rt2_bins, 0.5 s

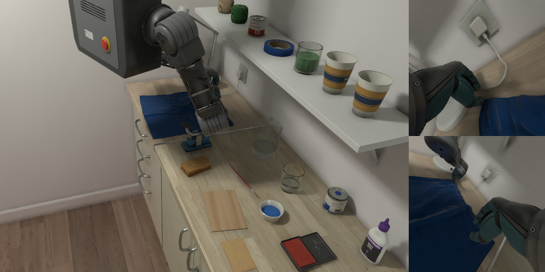R 450 -9 87, 5 0 -100, 99 12 5, 23, tips 15 28 125, 21 66 125, 4 66 126, -12 66 121. L 688 196 20, 27 10 -96, -96 11 -26, 22, tips 15 -28 124, 21 -65 125, 4 -65 125, -12 -66 122. Base. Camera -646 -1049 958, 59 57 -57, 72 -69 6

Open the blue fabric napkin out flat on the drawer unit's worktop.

0 166 74 114 128 137 67 188 128 126 128 128 129 128 128 129 128 128 129 128 128 128 128 128 128 128 170 128 128 128 128 128 128 128 128 128 128 128 128 128 128 128
